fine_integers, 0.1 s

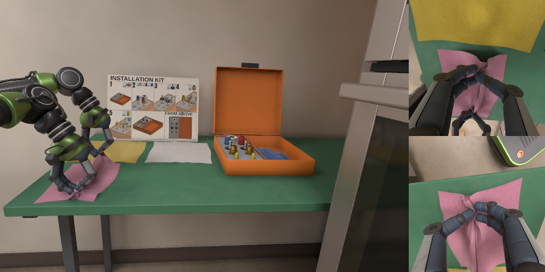R 557 44 16, -1 1 -100, -81 58 1, 0, tips 0 -11 138, 12 4 140, -12 4 140. L 663 185 57, -2 1 -100, 81 -58 -2, 0, tips 0 5 140, 12 -7 145, -12 -4 145. Base. Camera 441 -604 343, 63 72 -27, 76 -65 5
55729,4406,1570,14316,-27896,-179,0,0,-1124,13793,1151,424,14031,-1152,374,14025,66294,18538,5712,-27756,-14298,114,0,0,513,14018,1152,-669,14505,-1152,-416,14489,0,0,0

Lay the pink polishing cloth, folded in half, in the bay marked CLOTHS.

55696,4381,1444,14322,-27906,-178,0,0,144,13357,1152,-962,13615,-1152,-1048,13600,66251,18548,5733,-27757,-14300,106,0,0,-1246,13028,1151,1306,13470,-1152,1441,13462,-4,0,0
